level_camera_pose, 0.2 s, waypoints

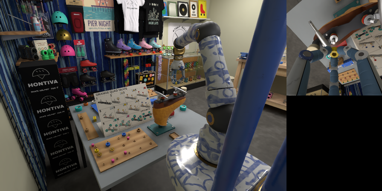R 225 329 984, 0 100 0, -89 0 45, 16, tips 0 -15 147, 13 8 146, -16 9 147. Base. Camera 1424, 0 40 92, 100 0 0
R556582496500600500411500545016t500500500i500500500m500500500 B500500500

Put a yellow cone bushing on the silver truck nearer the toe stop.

R557585494503600502411501545001t500509496i491494495m512491493
